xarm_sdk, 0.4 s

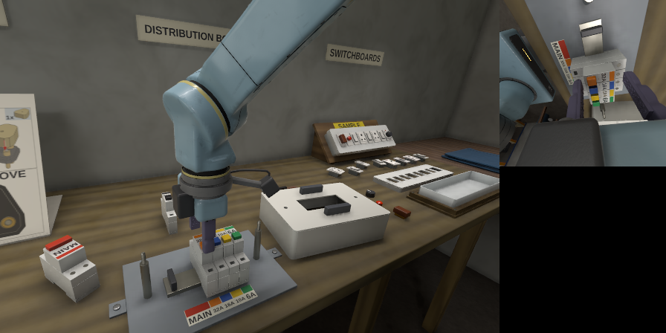R 396 133 95, 0 0 -100, 100 0 0, 54. Camera 106 238 333, 81 -48 -35, -49 -87 6
arm.set_servo_cartesian([395.6, 133.2, 95.3, 179.9, 0.1, 89.8])
arm.set_gripper_position(640)

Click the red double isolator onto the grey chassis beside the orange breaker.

arm.set_servo_cartesian([409.1, 163.1, 122.5, 179.7, 0.1, 95.5])
arm.set_gripper_position(850)
